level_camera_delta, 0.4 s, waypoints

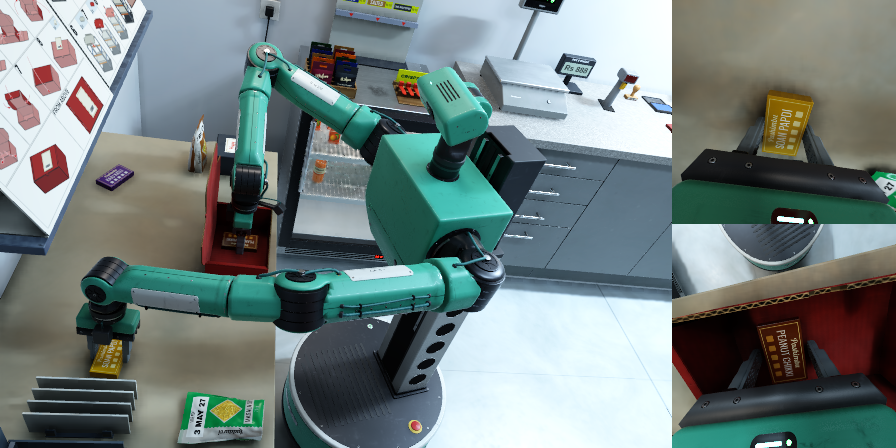R -57 1034 1034, 0 100 -1, 4 -1 -100, 67. L -281 1033 641, -1 99 -14, 100 1 -3, 54. Base. Camera 1052, 13 66 74, 98 -20 0

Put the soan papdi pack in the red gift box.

R498486500500500500500 L500488500500500500498 B500500500
